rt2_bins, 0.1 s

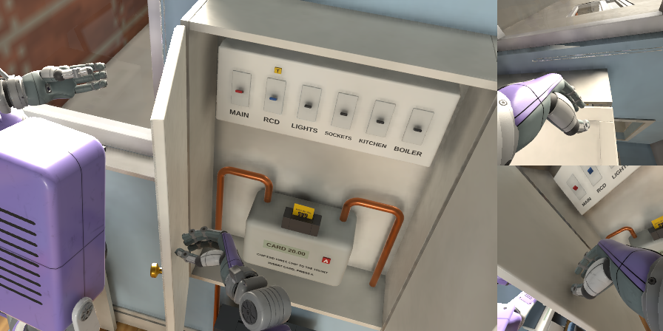R 283 134 265, -66 70 -26, 73 69 0, 20, tips 15 29 124, 21 65 125, 4 65 125, -12 65 122. L 215 415 527, 70 -62 37, -72 -58 39, 26, tips 15 -26 124, 20 -67 126, 4 -67 125, -13 -67 122. Camera 42 -436 1031, 41 63 -66, 87 -49 7

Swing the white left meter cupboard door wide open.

0 118 134 128 128 128 132 201 128 128 128 128 128 128 128 128 128 128 128 128 128 128 128 128 128 128 185 128 128 128 128 128 128 128 128 128 128 128 128
